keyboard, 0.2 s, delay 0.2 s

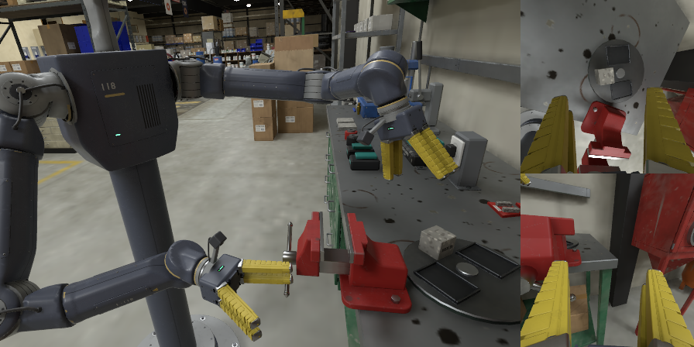R 6 437 411, 87 -1 -49, -49 3 -87, 110. L 337 289 598, 34 91 -26, 37 -38 -85, 110. Camera 480, -2 40 92, 100 6 0

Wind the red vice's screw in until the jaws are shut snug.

R> d9 r5 w43 L> a1
